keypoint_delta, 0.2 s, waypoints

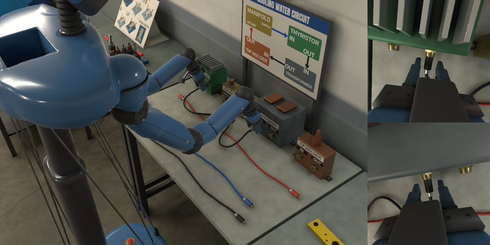R 238 1165 1389, 25 94 24, 54 7 -84, 42. L 14 1164 1737, 25 94 23, 54 7 -84, 36. Base. Camera 1223, -4 63 78, 100 6 0

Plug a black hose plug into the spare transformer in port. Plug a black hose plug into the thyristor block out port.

R501500500502501496496500504 L501501501503499495497499504 B500500500
